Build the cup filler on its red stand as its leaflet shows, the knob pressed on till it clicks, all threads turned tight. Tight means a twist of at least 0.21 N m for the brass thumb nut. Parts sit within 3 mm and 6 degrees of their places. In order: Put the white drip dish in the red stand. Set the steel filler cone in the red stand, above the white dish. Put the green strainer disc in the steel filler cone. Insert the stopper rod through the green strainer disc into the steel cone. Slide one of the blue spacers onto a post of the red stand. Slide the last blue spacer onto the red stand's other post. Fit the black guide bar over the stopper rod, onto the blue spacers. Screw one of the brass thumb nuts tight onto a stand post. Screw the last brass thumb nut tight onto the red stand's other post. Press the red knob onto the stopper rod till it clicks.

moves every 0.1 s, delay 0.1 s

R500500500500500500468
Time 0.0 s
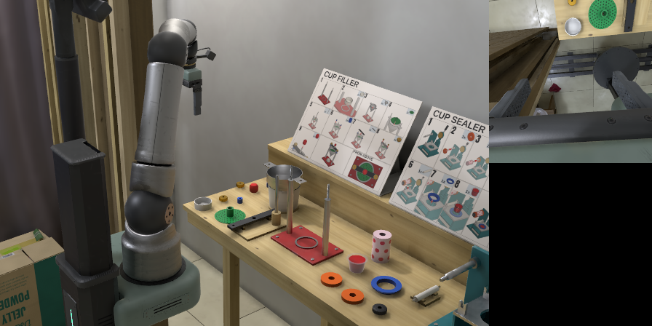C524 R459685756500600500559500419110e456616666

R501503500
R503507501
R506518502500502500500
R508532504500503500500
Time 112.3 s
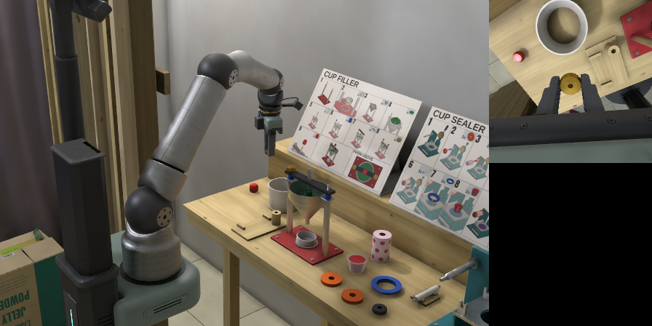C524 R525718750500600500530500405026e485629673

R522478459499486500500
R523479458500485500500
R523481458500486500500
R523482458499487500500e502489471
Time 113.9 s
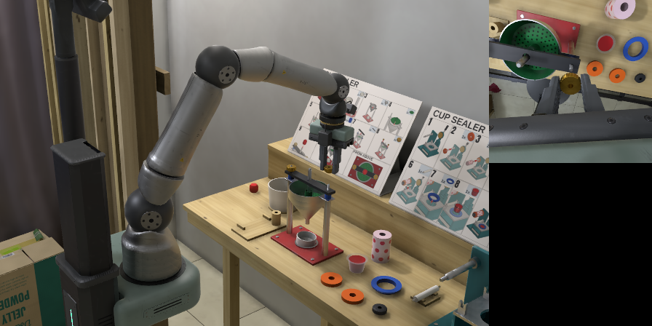C524 R560703684500600500580500440026e487617638

hold
hold
R500508500500499500500
R500516500
R500518501
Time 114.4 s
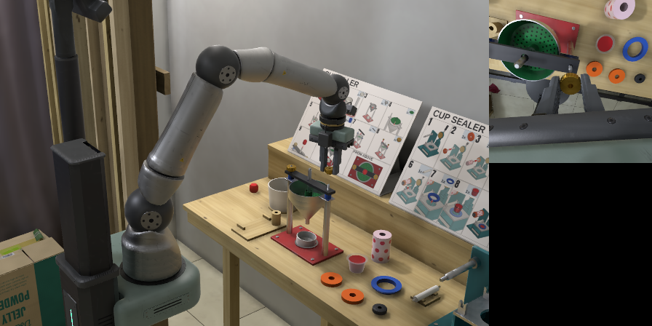C524 R560706683500600500581500441026e488617638

R500514501
R500511500
R500510499
R500509500
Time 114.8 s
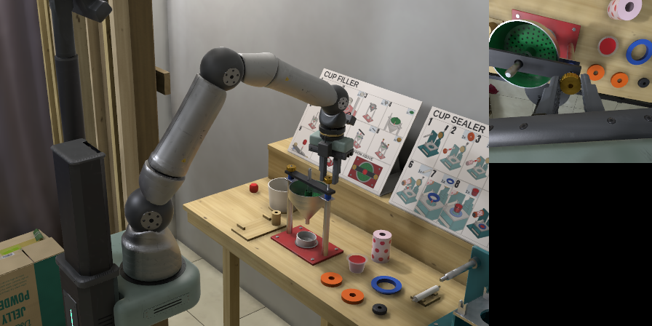C524 R560712684500600500581500441026e489618639

R500508500
R500507500
R500505500
hold
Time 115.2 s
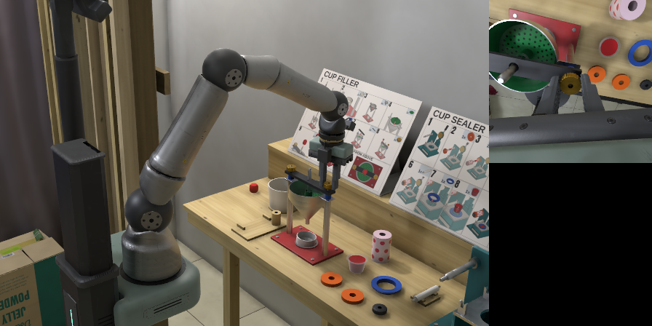C524 R560715684500600500581500441026e490619639

R500502500
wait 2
R500502500500521500500
R500502500500542500500
R500502500500549500500
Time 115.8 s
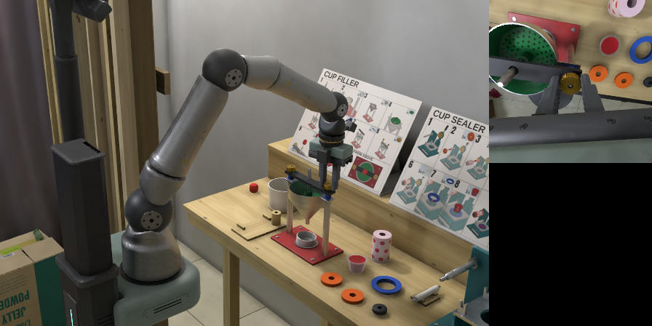C524 R560715684500600500566500425026e489619641

R500502500500550500500
R500502500499549500500
R500502500499549500500
R500502500500550500500
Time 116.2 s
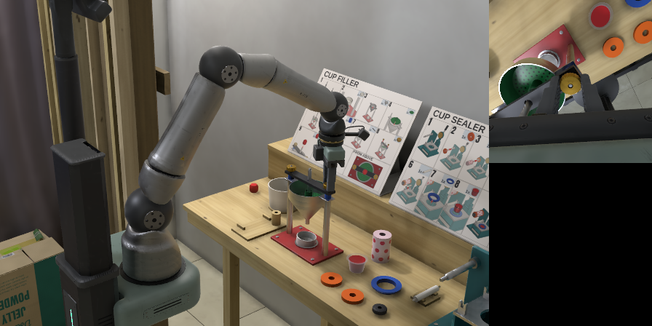C524 R560715683500600500497500400026e488619645

R500502500500550499500
R500502501500549500500
R500502501500549500500e498501505
R500502501500550500500
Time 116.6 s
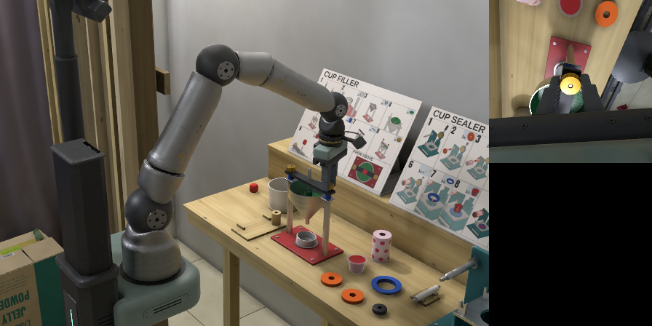C524 R560715683500600500429500430026e486619648

R500502501500550500500
R500502501500549500500
R500502501500549500500
R500502501500550500500
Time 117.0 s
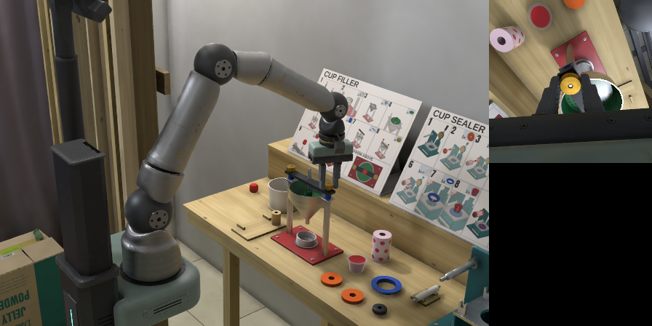C524 R560715683500600500400500498026e484619651

R500502501500550500500
R500502501500550500500
R500502501500546500500
R501502501499528500500
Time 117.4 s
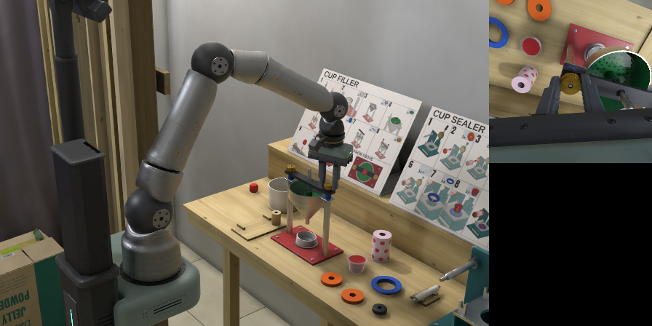C524 R560715683500600500426500567026e482619655

R501502501500510500500
hold
hold
R501502501500500500513
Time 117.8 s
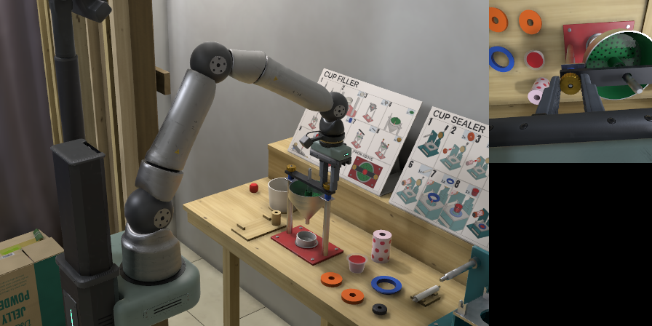C524 R559715683500600500438500578026e482619656

hold
hold
hold
R499499500500488500500
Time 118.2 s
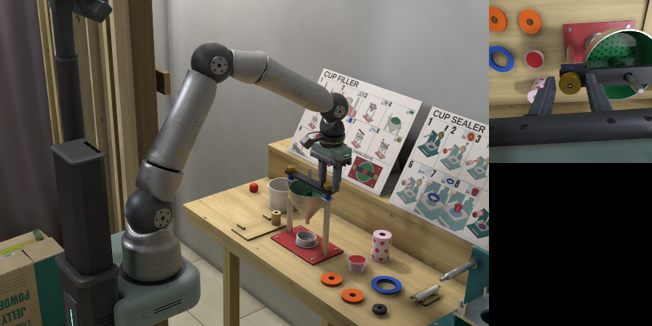C524 R560716684499600500438500578039e483620656

R500500500500465500500
R500500500500450500500
R500500499500447500500
R500500500500446500500
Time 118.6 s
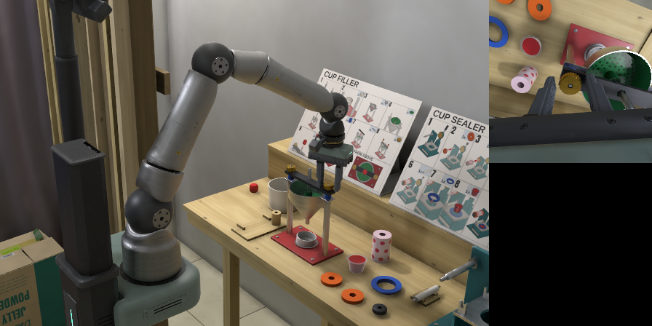C524 R560716684500600499406500533039e484619653

R500500500500446500500
R500500500500446501500
R500500500500446501500e506499488
R500500500500446500500
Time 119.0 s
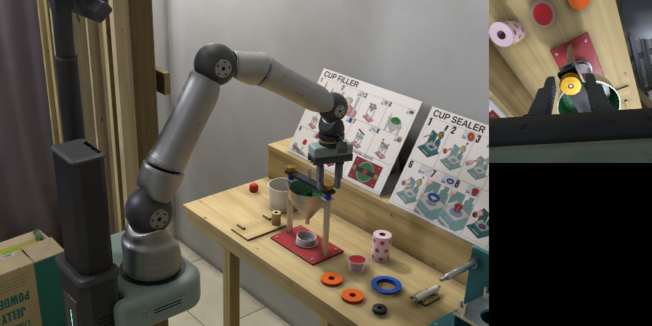C524 R560716684500600499412499452039e486619649

R500500500500446500500
R500500500500446501500
R500500500500447501500
R500500500500446500500
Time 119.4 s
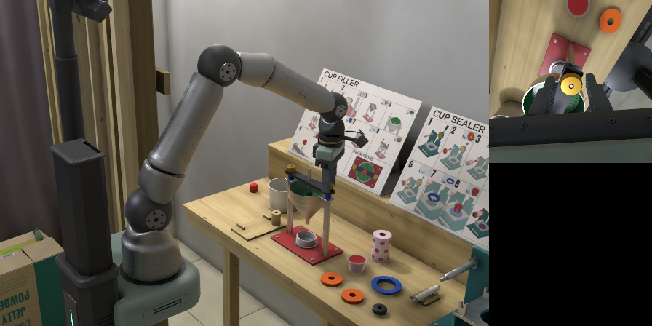C524 R560716684500600499477499403039e488619645

R500500500500446500500
R500500500500446501500
R500500500500446501500
R500500500500446500500
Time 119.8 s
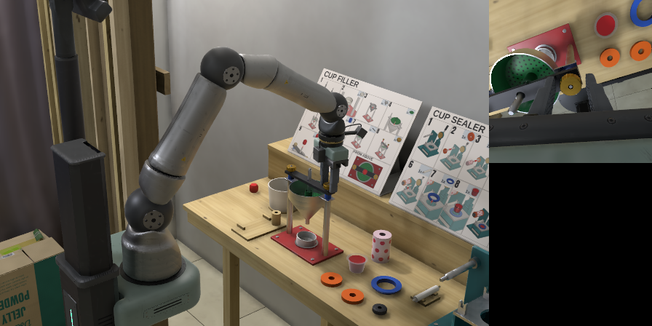C524 R560716684500600499557500418039e490619641

R500500500500446500500
R500501500500447500500
R500501500500446500500e508503487
R500500500500446501500
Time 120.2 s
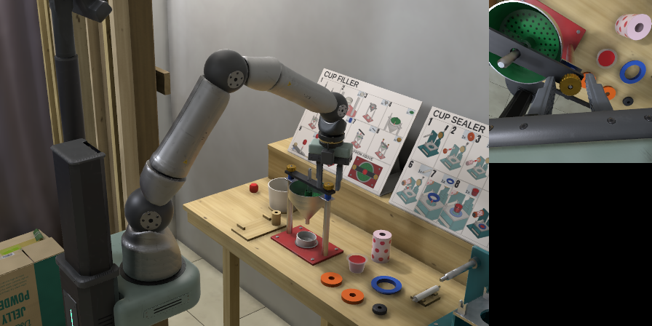C524 R560716684500600499599500486039e492620636

R500499499500446501500
R500500500500446500500
R500500500500446500500
R500500500500446500500
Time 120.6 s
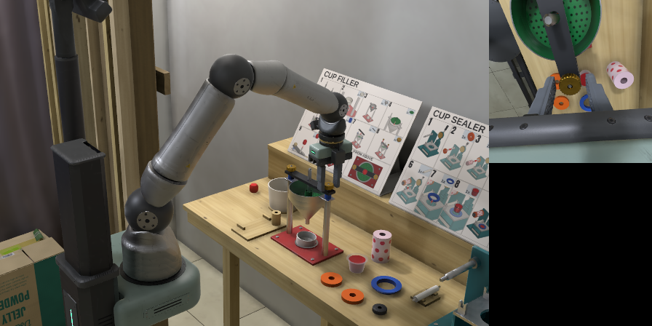C524 R560716684500600499576500565039e495621631

R500500500500447500500
R500501500500447501500
R500501500500446501500
R500500500501458500500
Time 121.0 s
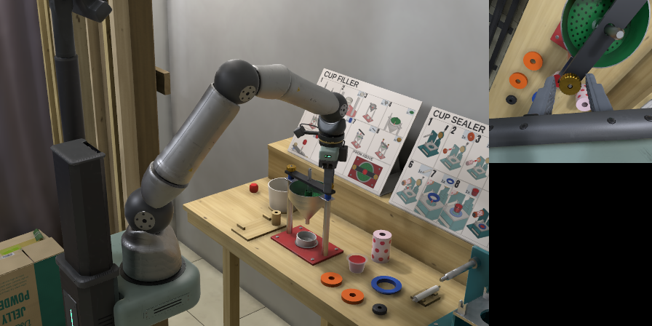C524 R560716684500600499503501600039e499623626

R500499500501481500500
R500500500500496500500
hold
hold
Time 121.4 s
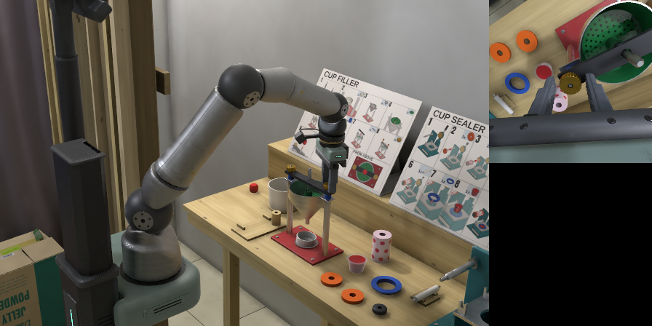C524 R560716684500600500476500597039e500624625

R499499500
R499498500500500500461
hold
hold
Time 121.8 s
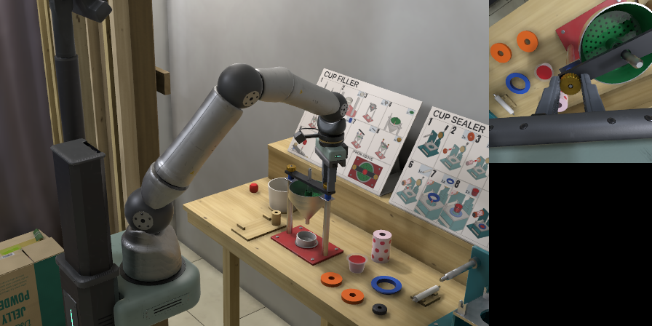C524 R559715683500600500476500597027e499624625

hold
R500500500500504500500
R500500500500523500500
R500500500500544500500
R500500500500552500500
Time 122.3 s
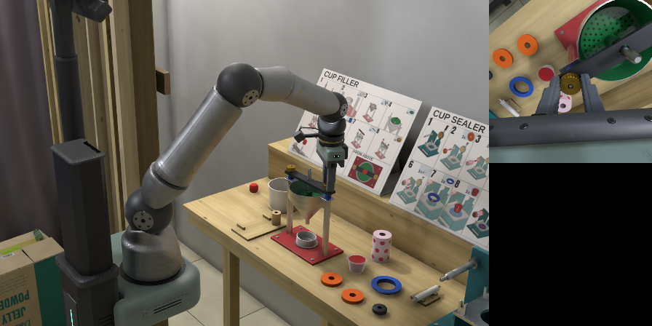C524 R559715683500600500501500600027e497622627

R500500500500554500500
R500500500500554500500
R500500500500554500500
R500500500500554500500e495497508
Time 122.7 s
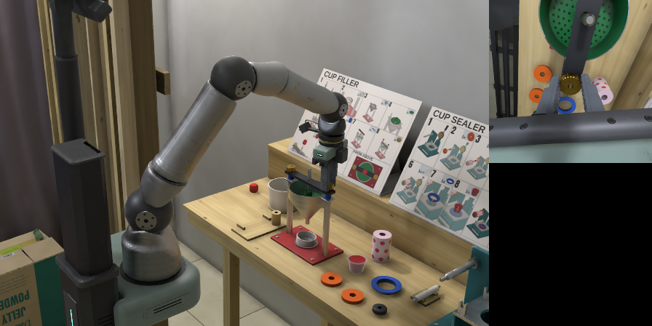C524 R559716684500600500575500567027e494620633

R500500500500554500500
R500500500500554500500
R500500500499554500500
R500500500499554500500
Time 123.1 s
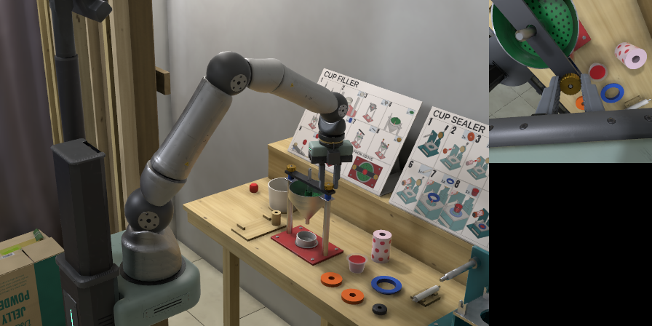C524 R560716684500600500599500489027e492619637

R500500500500554500500
R499500500500554500500
R499500500500554500500
R499500500500554500500
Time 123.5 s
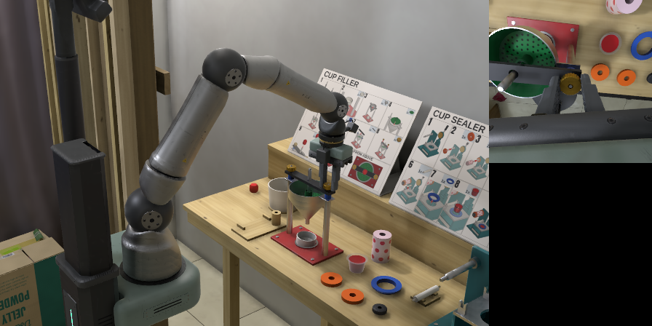C524 R560716684500600500559500419027e489619642

R499500500500554500500
R499500500500554500500
R499500500500553500500
R499500500500553500500
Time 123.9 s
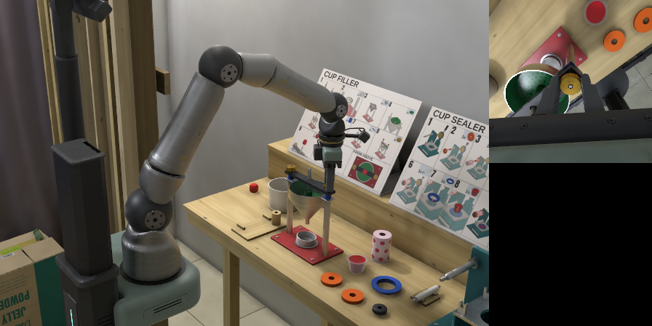C524 R560716683500600500479500402027e487618646

R499500500500554500500e497500506
R499500501500554500500
R499500501500554500500
R499500501500554500500
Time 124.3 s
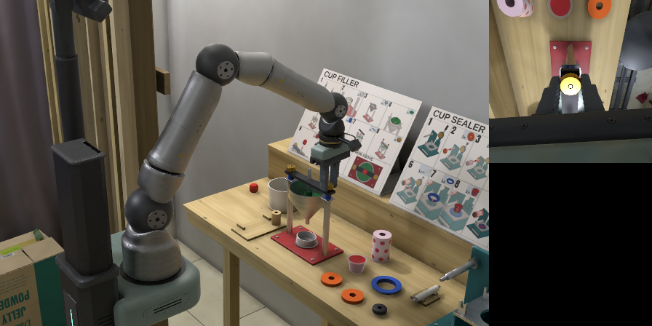C524 R560716683500600500414500450027e485618649

R499500501500554500500
R500500501500554500500
R500500501500554500500
R500500501500554500500
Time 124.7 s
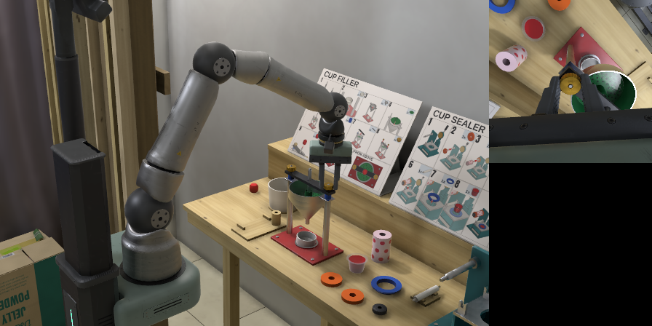C524 R560716683500600499405500531027e483619653

R500500501500550500500
R500500500500531499500
hold
R500500500500501500500
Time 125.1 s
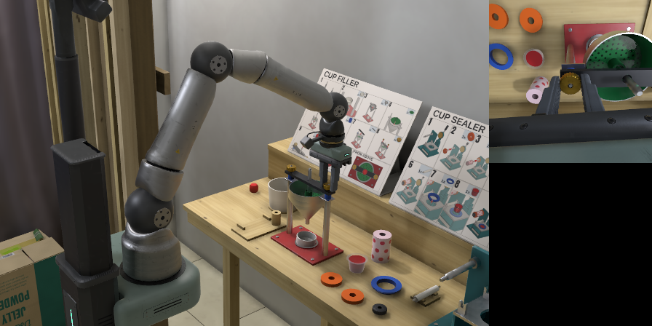C524 R560716684500600500438500578026e482619656

hold
R500500500500500500513
hold
hold
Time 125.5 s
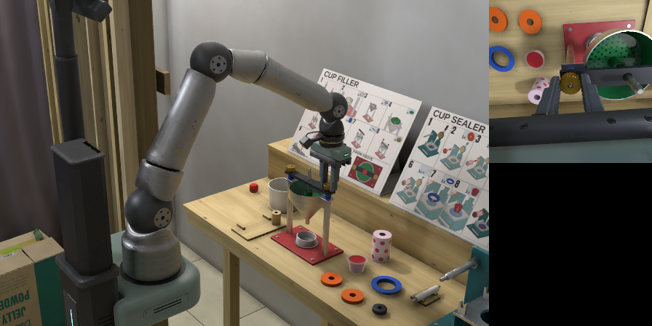C524 R560716684500600500438500578039e482619656

hold
R500500500500496500500
R500500500500477500500
R500500500500456500500
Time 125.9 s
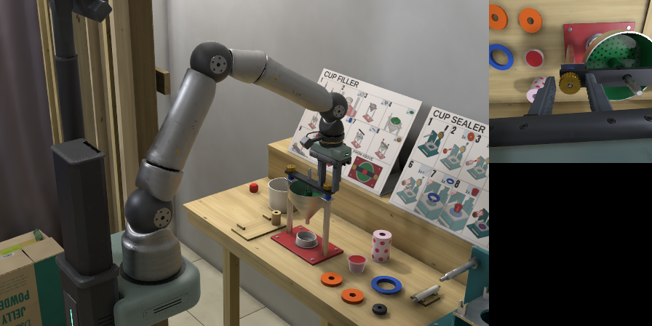C524 R560716684500600500426500568039e482619655

R500500500500447500500
R500500500500446500500
R500500500500446500500e506499488
R500500500500447500500
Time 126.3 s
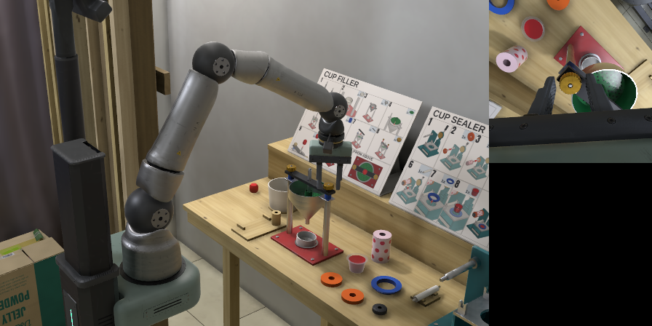C524 R560716684500600500400500492039e484618651

R500499500500446500500
R499500500500446500500
R500500500500446500500
R501500500500446500500
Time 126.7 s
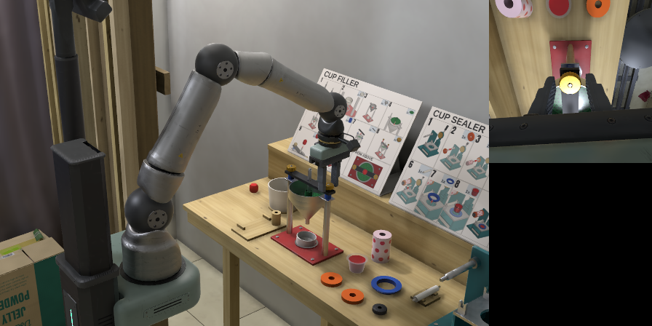C524 R559716684500600500439500421039e486618647

R500500500500446501500
R500500500500446501500
R500500500500447500500
R500500500500447500500
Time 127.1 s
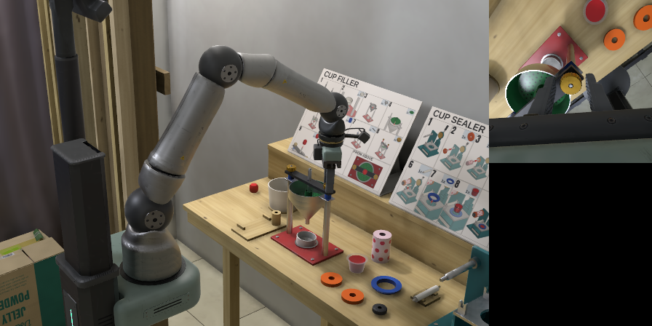C524 R560716684500600500518500402039e488618643

R500500500500446500500
R500500500500446500500
R499500500500446500500e506502488
R500500500500446500500
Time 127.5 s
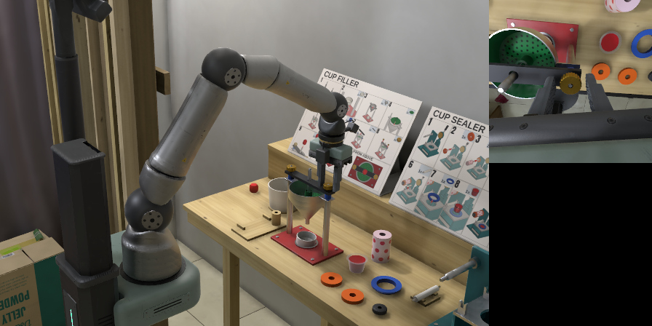C524 R559716684500600500585500447039e491619639

R500501499500446500500
R500500500500446500500
R500500500500446500500
R500500500500446500500
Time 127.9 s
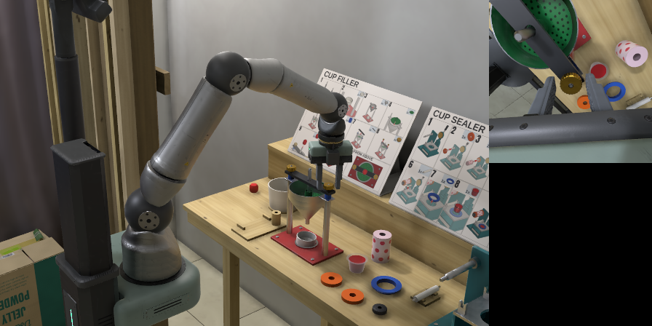C524 R560716684500600500596500528039e493620634

R500500500500446500500
R500500500500446500500
R500500500500446500500
R500500500500446500500e510505486
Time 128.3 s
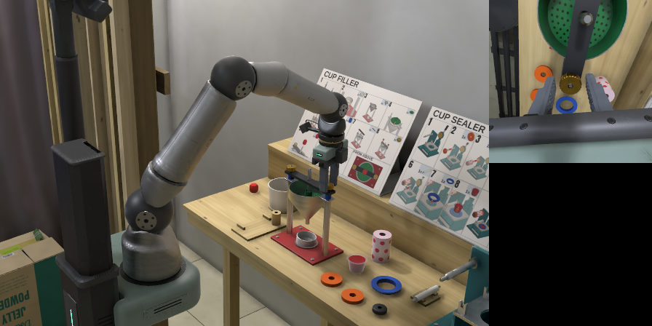C524 R559716684500600500543500590039e496621630

R500501500500447500500
R500500500500450500500
R500500500500469500500
hold
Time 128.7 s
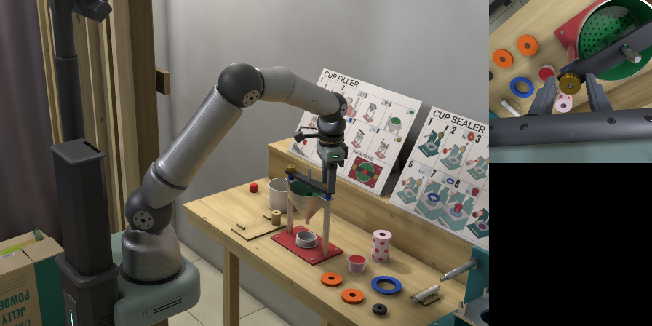C524 R560716683500600500477500597039e499624625

hold
hold
R500500500500500500461
hold
hold
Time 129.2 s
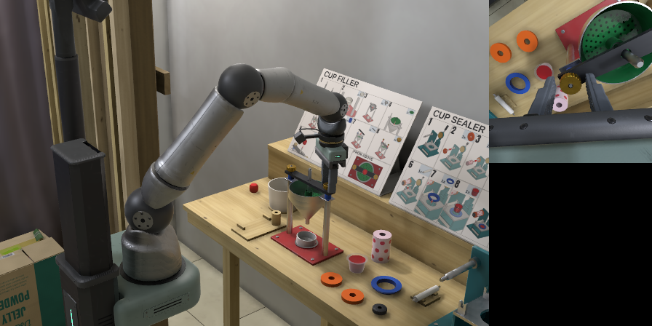C524 R560716683500600500476500597027e500624625

hold
R500500500500513500500
R500500500500535500500
R500500500500549500500
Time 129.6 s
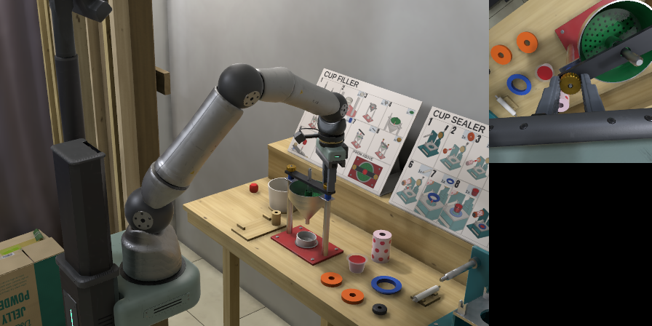C524 R560716683500600500492500600027e498623626

R500500500500553500500
R500500500500554500500
R500500500500554500500
R500500500500554500500
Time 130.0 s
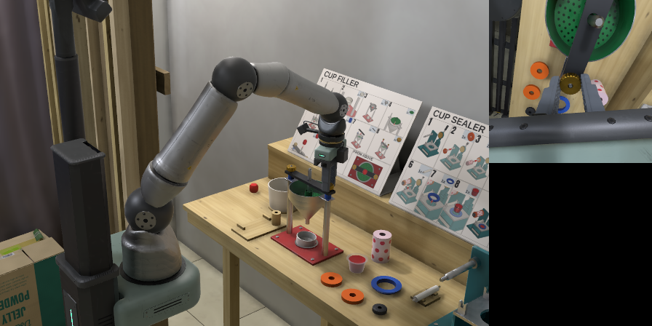C524 R560716683500600500567500574027e495621632

R500500500500554500500
R500500500500554500500
R500500500500554500500
R500500500500554500500
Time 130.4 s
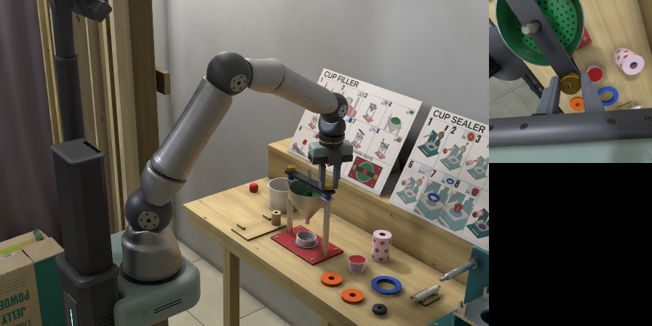C524 R560716684500600500600500500027e492619637

R500500500499554500500
R500500500499554500500e496499507
R500500500500554500500
R500500500500554499500
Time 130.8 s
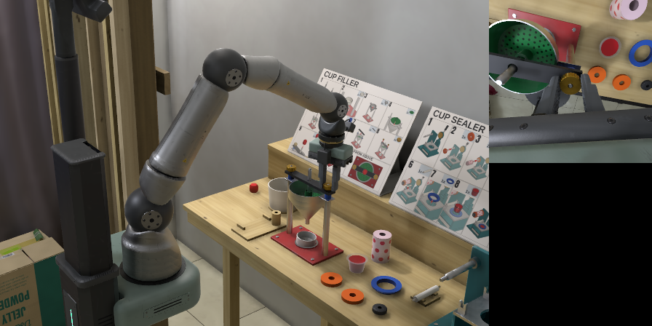C524 R560716683500600500567500425027e490619641

R500500500500554500500
R500500500500554500500
R500500500500554500500
R500500500500554500500
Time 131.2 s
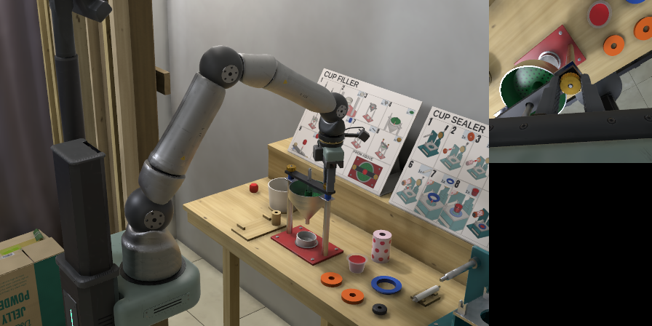C524 R560716683500600500489500401027e487618645

R500500500500554500500
R500500500500554500500
R500500500500554500500
R500500500500553500500
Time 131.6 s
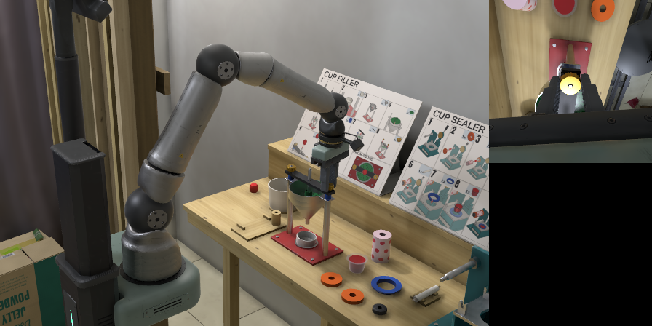C524 R560716683500600500419500441027e485618649

R500500500500554500500
R500500500499554500500
R500500500499554500500e497501506
R500500500500554500500
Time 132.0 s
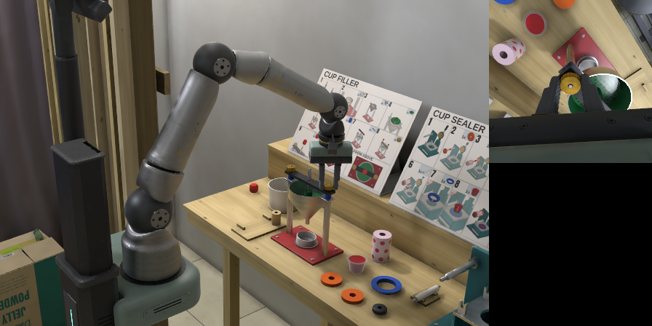C524 R560716683500600500402500520027e484619653

R500500500500554500500
R500500500500541500500
R500500500500519500500
hold
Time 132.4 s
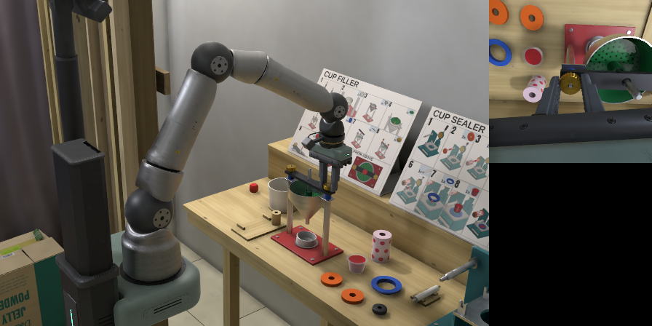C524 R560716683500600500437500577027e483619655

hold
R500500500500500500512
hold
hold
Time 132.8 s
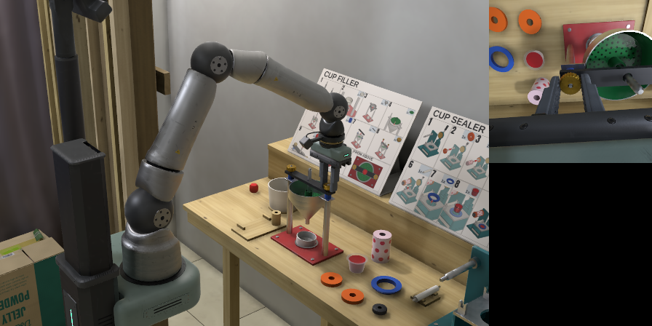C524 R560716683500600500438500578039e483619655

hold
R500500500500496500500
R500500500500477500500
R500500500500456500500
